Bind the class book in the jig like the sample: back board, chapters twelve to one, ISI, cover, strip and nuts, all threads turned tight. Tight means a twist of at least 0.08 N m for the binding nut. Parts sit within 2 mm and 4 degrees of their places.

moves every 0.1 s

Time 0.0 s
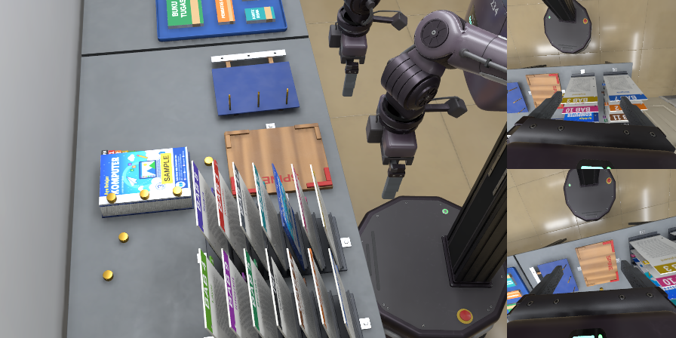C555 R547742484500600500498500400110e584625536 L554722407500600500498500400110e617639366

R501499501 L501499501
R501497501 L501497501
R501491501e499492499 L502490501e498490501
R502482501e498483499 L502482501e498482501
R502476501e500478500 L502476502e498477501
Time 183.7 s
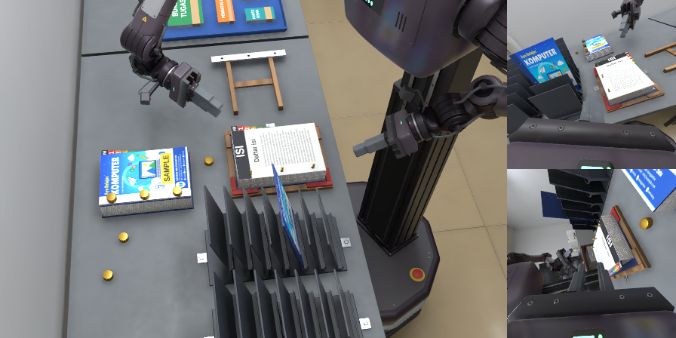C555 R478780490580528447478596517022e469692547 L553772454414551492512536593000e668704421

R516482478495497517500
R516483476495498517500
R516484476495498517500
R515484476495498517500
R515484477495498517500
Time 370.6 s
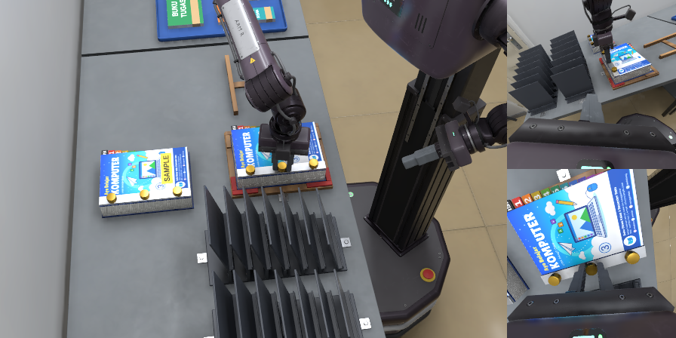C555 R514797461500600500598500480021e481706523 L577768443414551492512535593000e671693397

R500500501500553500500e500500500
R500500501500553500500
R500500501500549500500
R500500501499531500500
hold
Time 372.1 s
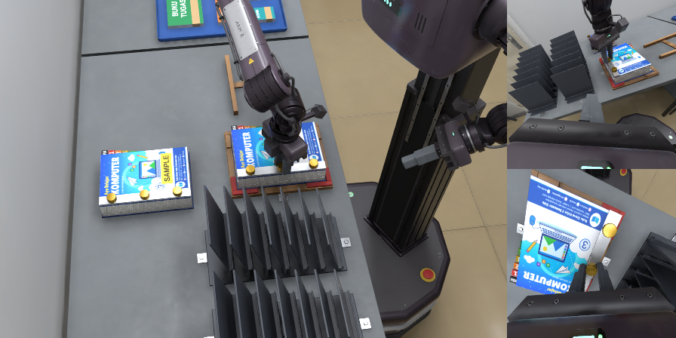C555 R514797461500600500556500417021e483709524 L577768443414551492512535593000e671693397

hold
R503499499
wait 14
R503499499
hold
hold
hold
hold
hold
hold
hold
hold
hold
R502499500
R501499501
hold
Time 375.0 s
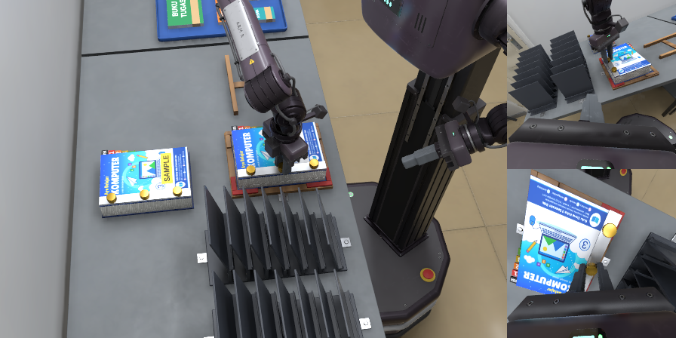C555 R515797461500600500556500417021e483709524 L577768443414551492512535593000e671693397

hold
hold
R502499500
R502499499
hold
hold
hold
R503499499
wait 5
R503499498
hold
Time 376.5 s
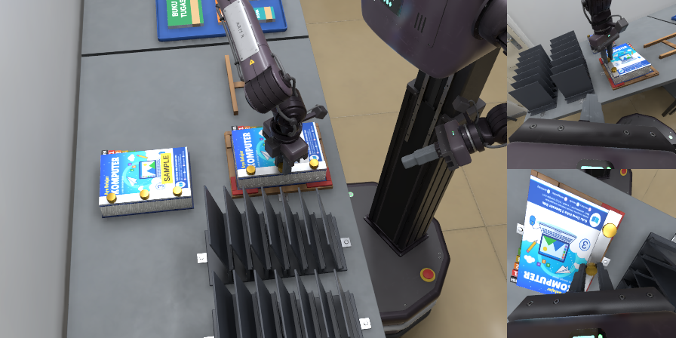C555 R515797461500600501556501417020e483709524 L577768444414551492512535593000e671693397

hold
hold
R502499500
R501499501
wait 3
R501499501500501500522
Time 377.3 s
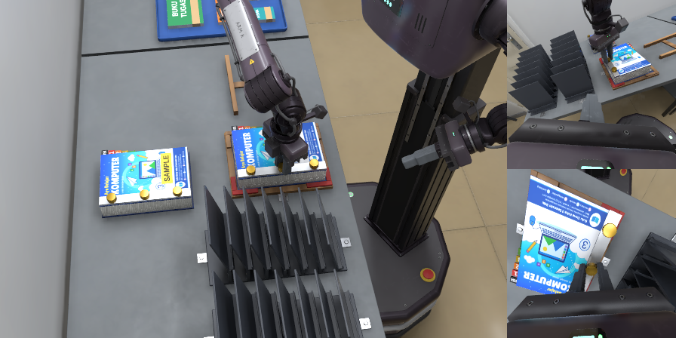C555 R515797461500600500556500417020e483709524 L577768443414551492512535593000e672693397

hold
hold
hold
hold
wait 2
R500500501
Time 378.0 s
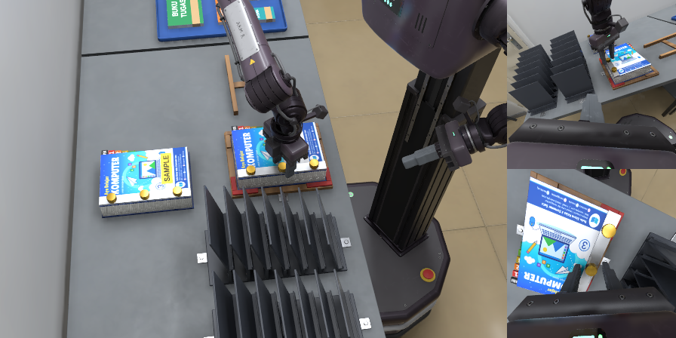C555 R515797461500600500556500417043e483709524 L578768443414551492512535593000e671693397

hold
hold
R500495501
R500487501e494490498
R496476505e486476498
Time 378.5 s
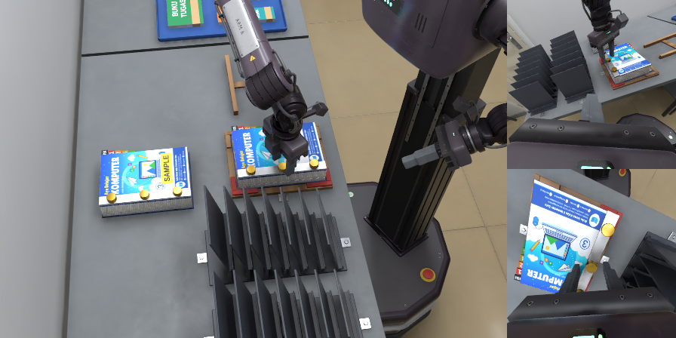C555 R515793461500600500556500417042e482708524 L577768443414551492512535593000e671693397

R489466513e480462505
R479464522e480455517
R471470530e484454530
R468476534e492464540
R468478534e499474546
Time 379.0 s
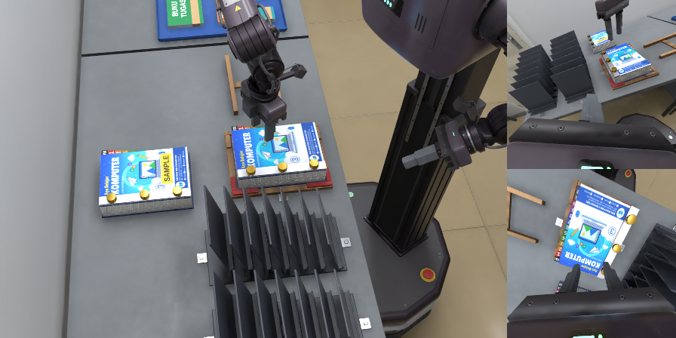C555 R501777475500600500555500417042e473686536 L577768443414551492512535593000e671693397

R473482529e503482540
R481487520e504489526
R489493511e502493515
R496497504
hold
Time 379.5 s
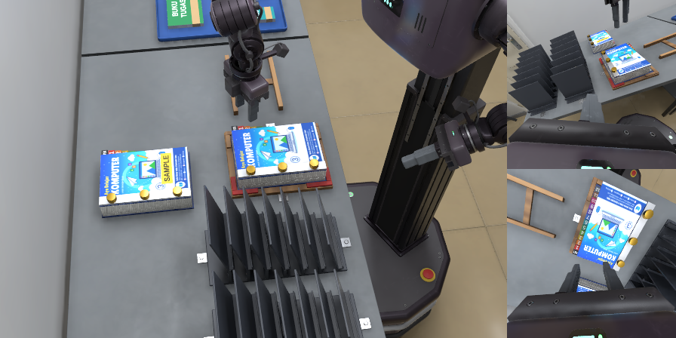C555 R493772483500600500555500417042e475680549 L577768443414551492512535593000e671693397

hold
hold
hold
hold
hold
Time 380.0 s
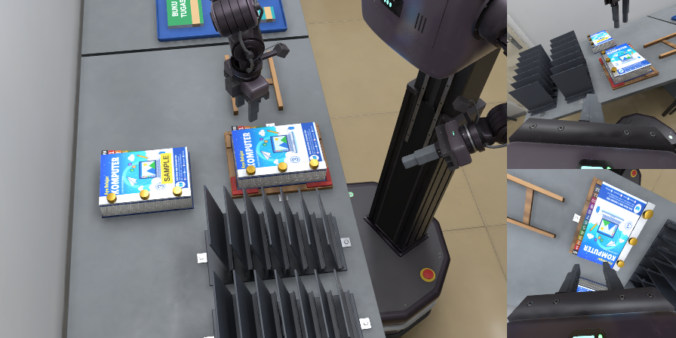C555 R493772482500600500556500417042e475680549 L577768443414551492512535593000e671693397

hold
hold
hold
hold
hold
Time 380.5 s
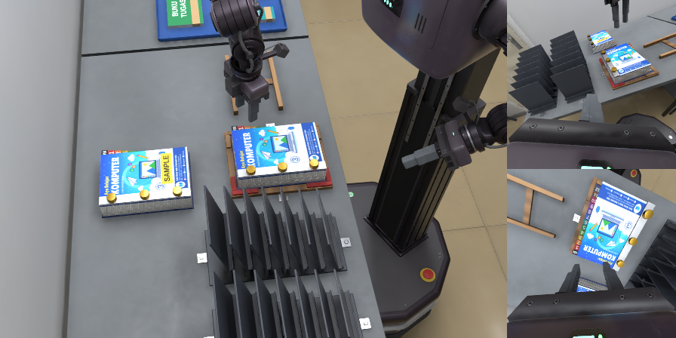C555 R493772482500600501555500417042e475680549 L577768443414551492512535593000e671693397

done
